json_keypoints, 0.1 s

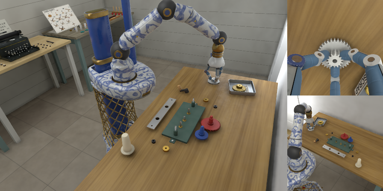R 415 416 864, 0 0 -100, 93 37 0, 22, tips 0 -19 145, 16 9 145, -16 9 145. Base. Camera 1027 -524 1504, -68 46 -57, 60 79 -8
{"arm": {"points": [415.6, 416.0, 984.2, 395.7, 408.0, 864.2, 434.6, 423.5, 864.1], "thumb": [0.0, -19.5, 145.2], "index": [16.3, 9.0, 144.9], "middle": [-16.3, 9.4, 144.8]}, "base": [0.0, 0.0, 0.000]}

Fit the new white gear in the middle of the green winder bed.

{"arm": {"points": [415.6, 416.2, 986.8, 403.0, 411.1, 866.9, 427.4, 420.8, 866.8], "thumb": [0.0, -12.1, 141.7], "index": [6.1, 3.8, 139.5], "middle": [-6.3, 3.4, 140.8]}, "base": [-0.1, 0.1, 0.000]}
